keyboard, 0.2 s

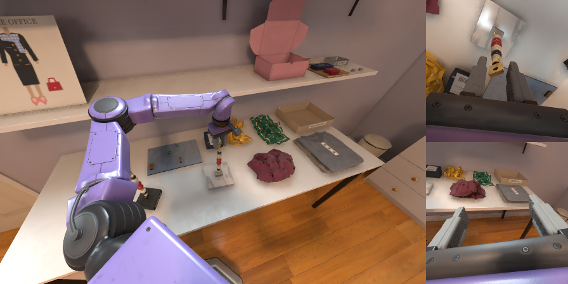R 530 384 -117, 3 12 99, 92 -38 2, 94. L 31 465 451, 0 100 0, -87 0 -50, 33. Head 34 45. Camera 1543, 0 71 71, 100 0 0

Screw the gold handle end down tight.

L> a1 q22
